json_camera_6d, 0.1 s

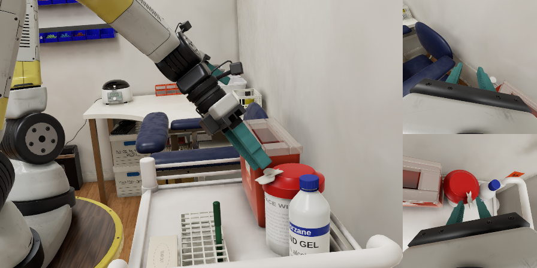R 114 55 832, 62 79 3, 22 -14 -97, 34. L 57 -166 1271, 72 39 57, 54 19 -82, 42. Camera 1341, -7 -96 -27
{"right": {"position": [0.114, 0.055, 0.832], "rotation": [0.754, -0.604, 0.258, 0.221, -0.137, -0.966], "gripper": 0.034}, "left": {"position": [0.057, -0.166, 1.271], "rotation": [0.425, -0.902, 0.076, 0.543, 0.187, -0.818], "gripper": 0.042}}

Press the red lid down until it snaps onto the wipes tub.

{"right": {"position": [0.126, 0.043, 0.836], "rotation": [0.734, -0.645, 0.213, 0.224, -0.066, -0.972], "gripper": 0.029}, "left": {"position": [0.057, -0.166, 1.271], "rotation": [0.425, -0.902, 0.076, 0.543, 0.187, -0.819], "gripper": 0.042}}
